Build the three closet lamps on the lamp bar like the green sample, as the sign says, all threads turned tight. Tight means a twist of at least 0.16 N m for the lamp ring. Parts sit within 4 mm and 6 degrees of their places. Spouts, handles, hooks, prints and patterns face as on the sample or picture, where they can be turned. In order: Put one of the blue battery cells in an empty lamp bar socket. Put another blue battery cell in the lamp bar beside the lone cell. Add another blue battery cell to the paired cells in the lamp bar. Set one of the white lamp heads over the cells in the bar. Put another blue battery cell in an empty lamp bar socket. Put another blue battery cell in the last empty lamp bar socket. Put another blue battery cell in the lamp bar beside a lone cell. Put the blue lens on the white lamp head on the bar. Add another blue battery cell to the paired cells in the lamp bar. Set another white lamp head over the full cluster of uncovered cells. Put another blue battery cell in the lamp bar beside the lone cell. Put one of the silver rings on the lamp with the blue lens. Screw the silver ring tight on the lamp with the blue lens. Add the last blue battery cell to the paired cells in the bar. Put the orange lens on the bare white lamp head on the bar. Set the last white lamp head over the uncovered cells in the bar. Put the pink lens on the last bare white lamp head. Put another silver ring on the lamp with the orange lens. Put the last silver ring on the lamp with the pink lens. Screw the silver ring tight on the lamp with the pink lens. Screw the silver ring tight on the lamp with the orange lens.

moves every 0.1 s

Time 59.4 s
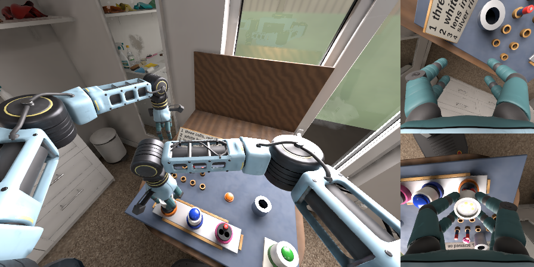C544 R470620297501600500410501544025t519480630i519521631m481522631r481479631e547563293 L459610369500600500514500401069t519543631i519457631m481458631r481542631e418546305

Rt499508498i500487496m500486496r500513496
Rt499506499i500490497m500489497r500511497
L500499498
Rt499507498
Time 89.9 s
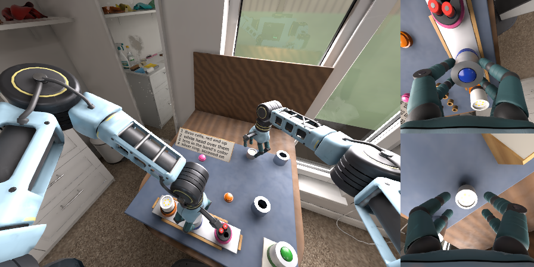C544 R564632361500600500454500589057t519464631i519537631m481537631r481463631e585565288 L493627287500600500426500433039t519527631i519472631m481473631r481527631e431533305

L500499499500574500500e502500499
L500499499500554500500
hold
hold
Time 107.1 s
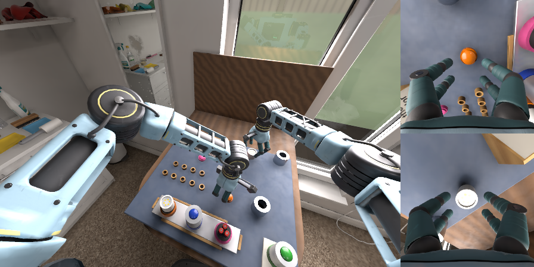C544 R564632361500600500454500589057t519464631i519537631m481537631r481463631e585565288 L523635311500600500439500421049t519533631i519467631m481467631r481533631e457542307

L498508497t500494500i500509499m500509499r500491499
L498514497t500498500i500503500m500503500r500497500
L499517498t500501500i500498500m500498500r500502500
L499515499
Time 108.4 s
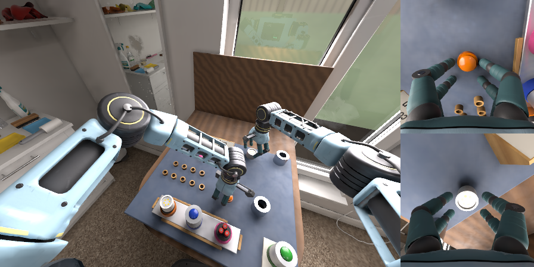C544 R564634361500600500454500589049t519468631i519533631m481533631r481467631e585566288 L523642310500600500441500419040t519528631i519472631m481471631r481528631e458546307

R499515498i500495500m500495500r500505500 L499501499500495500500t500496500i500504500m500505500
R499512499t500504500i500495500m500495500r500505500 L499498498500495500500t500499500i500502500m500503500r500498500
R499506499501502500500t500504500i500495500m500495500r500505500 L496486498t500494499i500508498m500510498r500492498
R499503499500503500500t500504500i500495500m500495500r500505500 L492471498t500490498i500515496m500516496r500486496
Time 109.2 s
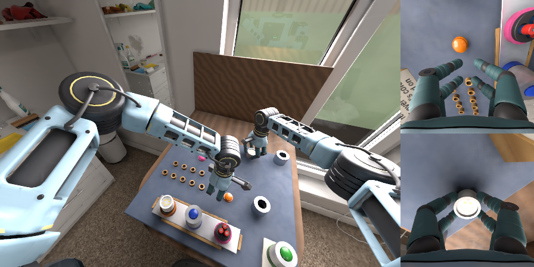C544 R564639361500600500459500591031t519477631i519524631m481523631r481477631e583568288 L514627309500600501445501416022t519521630i519482629m481482630r481518629e447535307

Rt500501500i500498499m500498499r500502499 L467480493
Rt500505499i500491498m500492498r500508498 Lr500502501
R500499499500500500500t500508498i500486496m500489496r500511496
Ri500488497 L499499500500500501500
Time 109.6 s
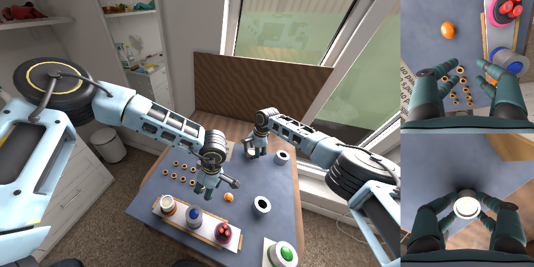C544 R564639361500600500462499592029t519477631i519522631m481521631r481478631e584568288 L507622307500600500444500417030t519523631i519477631m481477631r481524631e439530305

Rr500511497
Rr500511497
L503502499t500509500i500492500m500492500r500508500
L515509502500499500500t500510500i500490500m500490500r500509500
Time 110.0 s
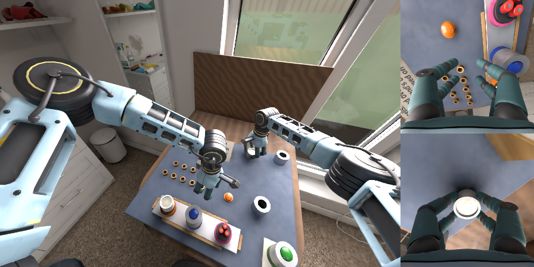C544 R564639361500600500461500592028t519478631i519522631m481520630r481479631e584568288 L507622307500600500444500417033t519525631i519476631m481476631r481525631e439530305

L528518505
L541527508500498500500r500505500
L543531509
L534529506
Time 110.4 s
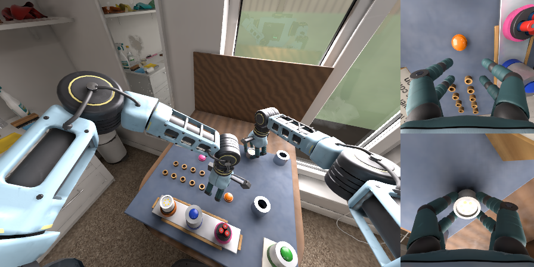C544 R564639361500600500461500592028t519478631i519522631m481520630r481479631e584568288 L518629310499600499446499416049t519533631i519467631m481467631r481532631e451538307

L520522503501499499500
L508513500
hold
hold
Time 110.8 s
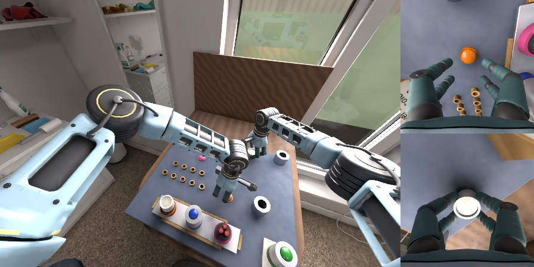C544 R564639361500600500461500592028t519478631i519522631m481520630r481479631e584568288 L523635311500600500446500416049t519533631i519467631m481467631r481533631e456542307

hold
L500504498t500499500i500501500m500501500r500499500
L501508496t500497499i500505499m500505499r500495499
L500514496t500499500i500501500m500501500r500499500
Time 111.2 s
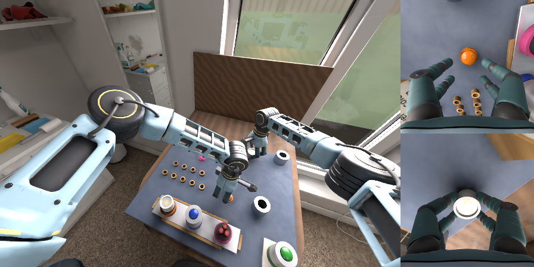C544 R564639361500600500461500592028t519478631i519522631m481520630r481479631e584568288 L523636310500600500446500416048t519532631i519468631m481468631r481532631e457543307

L500517497
L499516499
L499512499
hold
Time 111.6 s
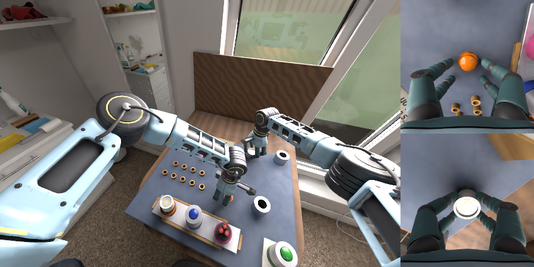C544 R564639361500600500461500592028t519478631i519522631m481520630r481479631e583568288 L523641310500600500446500416047t519532631i519469631m481469631r481531631e458546307

L499503499
hold
hold
hold
L498501499500498500500t500495500i500505500m500505500r500495500
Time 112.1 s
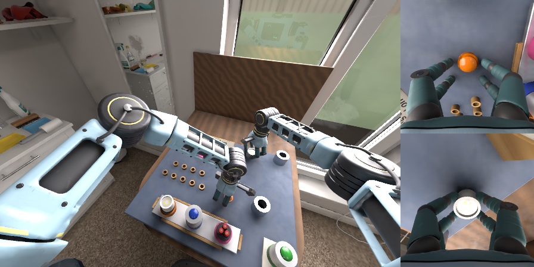C544 R564639361500600500461500592028t519478631i519522631m481520630r481479631e584568288 L523642310500600500446500416047t519532631i519469631m481469631r481532631e458547307

R500499499 L497501499500497499500
L497501499500495499500t500495500
L497501499500495500500t500495500i500505500m500505500r500495500
L498501499500495500500t500496500m500505500r500495500
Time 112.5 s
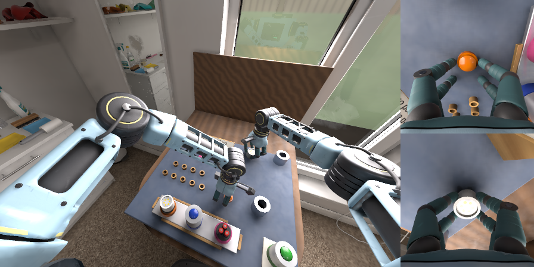C544 R564639361500600500461500592028t519478631i519522631m481520630r481479631e583568288 L523642310500600500450500413035t519526631i519474631m481472631r481529631e458546307

L498499499500495500500m500505500r500495500
R499499499500499500500 L497487498t500497499i500504499m500505499r500495499e497488499
R499499499500497500500 L493472497t500493498i500510497m500511497r500490497e489478499
R499498499500495500500 L482456496t500490497i500516495m500515495r500485495
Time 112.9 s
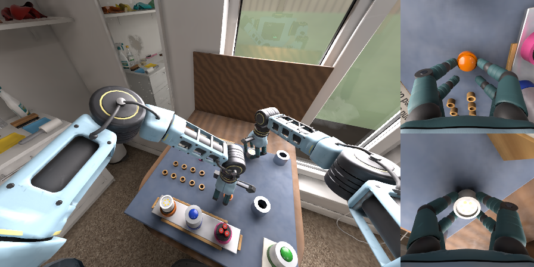C544 R564639361500600500460500592028t519478630i519522631m481520630r481479631e583568288 L521637309500600500454500411031t519524630i519476631m481479630r481522630e457543306

R499498498500495499500 L468449493r500488496
R499498498500495499500 L453453491t500490498i500515496m500508498r500492498
R498497498500495499500 L442461489t500492498i500512497m500500501r500499500
R495491492 L434472488t500494499i500509498m500495502r500504502
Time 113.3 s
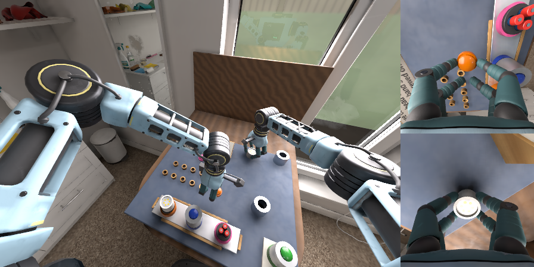C544 R564638361500600500454500589028t519478630i519522631m481520630r481479631e583568288 L507622307501600501454501411031t519523630i519476631m481488628r481512627e442531306

R491483483 L430481487t500496500i500507499m500493503r500507503e434480485
R482480466 L428488486t500497500i500506499m500493502r500507503
R473480449500501501500t499507498i500488496 L428492485499501501500t500498500i500505500m500494502r500506502
R466482437t499508498i501486496m501489497r501513496 L429495485i500504499m500495501r500505501e428505472
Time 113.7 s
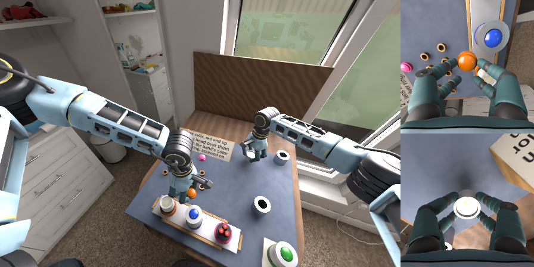C544 R558633350500600501454499589028t519478630i519522631m481520630r481479631e592566284 L484618303501600501453501412032t519524631i519475631m481481630r481520630e419526300

R463483431500502501500t499509497i501485495m501487496r501515495 L432499485e427521469
R462484430499502500500t500510497i501484495m501486496r501516495 L445505487t500498499i500503499m500497500r500503500e439531473
R462485430e517494487 L460511491e454533479
R463485430498502500500e512495491 L477513495r500502500e475526489
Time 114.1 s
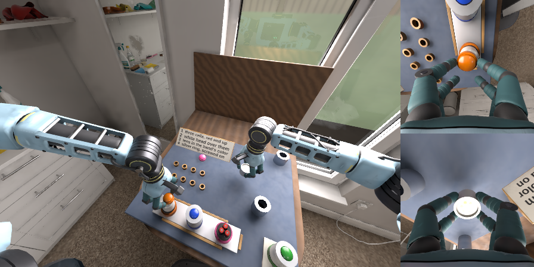C544 R546627328501600502455499590028t519478630i519522631m481520631r481480631e603565278 L467620300501600500453501412032t519524631i519475631m481478630r481523630e398534291

R463486430498502501500e507496494 L490511498i500505499m500501500r500499500e489518497
R463486429498502501500 Lt500495499i500509498m500505499r500495499
R463486429499502501500 L500503499t500494498i500511497m500507498r500493498
R463486429499502500500 Lt500494499
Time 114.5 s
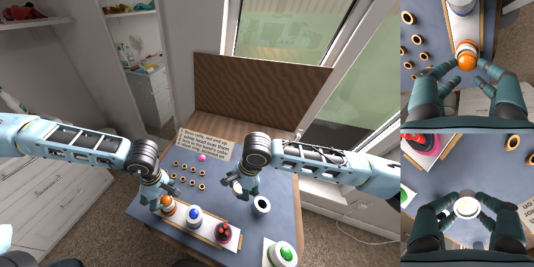C544 R535624308500600501457499590028t519478630i519522631m481520631r481480631e604564276 L465622300500600500453500412031t519524631i519476631m481481630r481520630e395538289

R463486430499502500500 Li500508498m500502500r500498500
R464487433498502500500e481502516 Lt500496500i500507499m500498501r500502501
R467490438e477503518 Lt500497499i500505499m500496501r500504501
R474497452e478504516 L500499499t500497499i500504499m500496501r500504501
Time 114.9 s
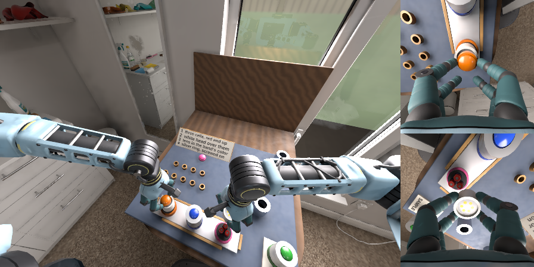C544 R522619284500600501459499591028t519478630i519522631m481520631r481480631e599564281 L465622300500600500453500412032t519524631i519476631m481481630r481520630e395538290

R483505466 Lt500498499i500504499r500504501
R491509481 Lt500498500i500503499m500497501
R496509491t499507498i501486496m501489496r501512496
Rt499506499i501489497m501491497r501510497 Lt500497500i500505499m500501500r500499500
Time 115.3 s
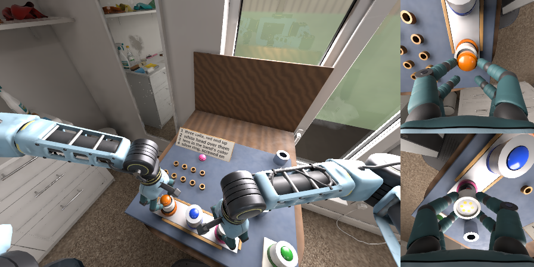C544 R518621278500600500459500591028t519478630i519522631m481520631r481480631e594566283 L465622300500600500453500412032t519524631i519475631m481478631r481522631e395538290

Ri501489497m501491497r501510497 Li500506499m500501500
Rm501491497r501510497 Li500505499
R500500499i501489497m501491497r501510497 Li500504499m500499500r500501500
Lt500498499
Li500503499m500498500r500502500
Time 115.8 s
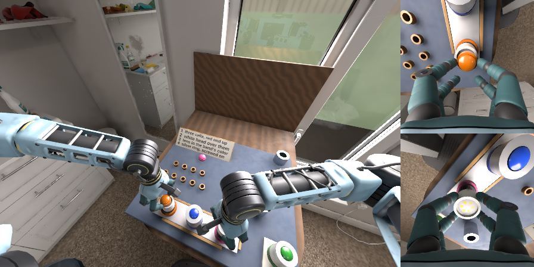C544 R518622278500600500459500591028t519478631i519522631m481521631r481479631e594567283 L465622300500600500453500412032t519524631i519476631m481478631r481522631e395538290

hold
hold
L501500499t500496499i500507498m500503499r500497499
L502500499t500494499i500510498m500506499r500494499
Lt500493499m500507499r500493499
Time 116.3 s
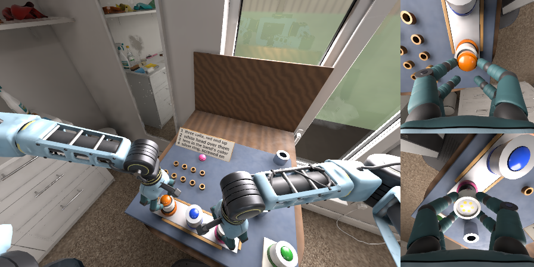C544 R518622278500600500459500591028t519478631i519522631m481521631r481479631e594567283 L465622300500600500453500412031t519524631i519476631m481481630r481520630e395538290

L501499499t500494499m500505499r500495499
Lt500495499i500508499m500501500r500499500
Lt500497499i500506498m500497500r500503500
Li500505499m500496501r500504501
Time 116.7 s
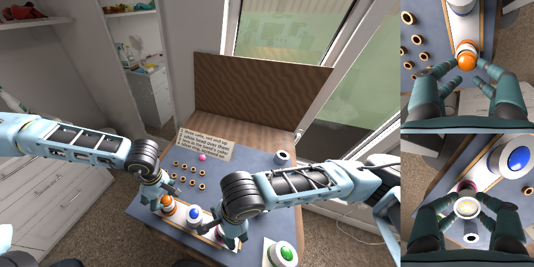C544 R518622278500600500459500591028t519478631i519522631m481521631r481479631e594567283 L465622300500600500453500412032t519524631i519476631m481482630r481518630e395538290

L501501499t500498500i500504499m500495501r500505501
L502503500t500498500i500503499r500504501
L502505500m500497501e500508503
L501506500r500502500e498511502
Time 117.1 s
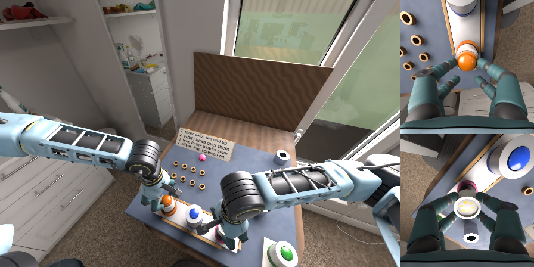C544 R518622278500600500459500591028t519478631i519522631m481521631r481479631e594567283 L466623300500600500453500412032t519524631i519475631m481478631r481522631e396539290

Lt500498499m500498500e498511501
L500503499i500503500
hold
L501500499t500497500i500506499m500502500r500498500
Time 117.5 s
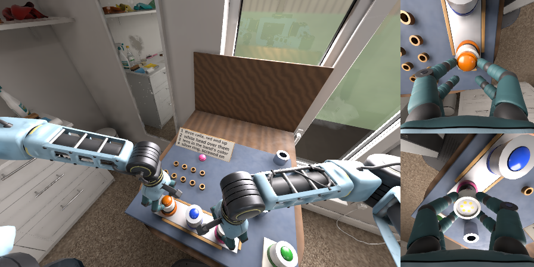C544 R518622278500600500459500591028t519478631i519522631m481521631r481479631e594567283 L466624300500600500453500412033t519524631i519475631m481477631r481523630e395542291

Lt500495499i500510498m500506499r500495499
Lt500494499m500507499r500494499
Lt500496499i500507498m500503499r500497499
R500502499 L500500499500498500500t500499499i500502499m500498500r500501500
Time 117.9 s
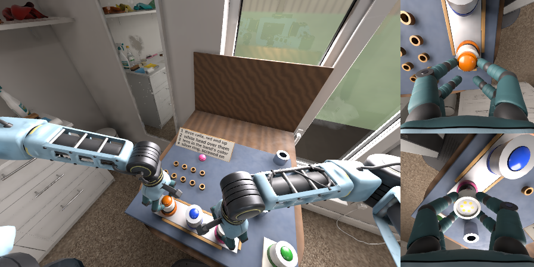C544 R518622278500600500459500591028t519478631i519522631m481521631r481479631e594567283 L466624300500600500453500412032t519524631i519476631m481482630r481519630e395542291

R500506499 L500500498501496500500t500501500i500498500m500494501r500505501
R500512499 L500500498501495500500t500503500i500496500m500493501r500507501
R500517498 L500497498500495500500t500505500i500494500m500492501r500508501
R501518498 L502487502500496500500t500510500i500491500m500490500r500510500
